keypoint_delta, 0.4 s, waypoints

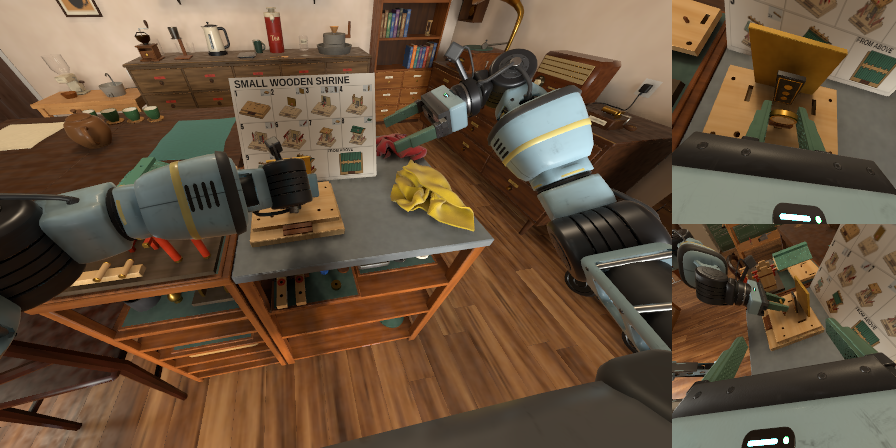R 124 205 468, -90 45 -2, -2 1 100, 110. L -109 349 453, -15 64 75, 98 0 20, 34. Base. Head -10 46. Camera 1232, 0 72 69, 100 0 0

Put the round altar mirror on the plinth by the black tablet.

R500500500 L499512499466498495534499508
